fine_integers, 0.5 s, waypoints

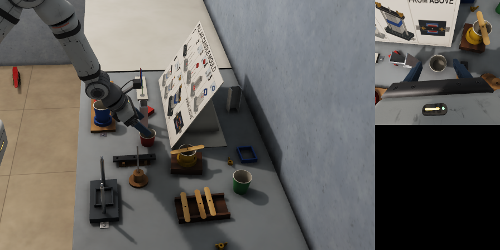R 588 234 885, 60 15 -79, 24 -97 0, 80. Base. Camera 580 -945 1821, 10 78 -62, 99 -8 6
58825,23386,88491,-28749,-3562,-9971,7967,0,0,0

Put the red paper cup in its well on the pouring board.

59494,23595,86546,-28745,-3570,-9993,7968,19,0,-2
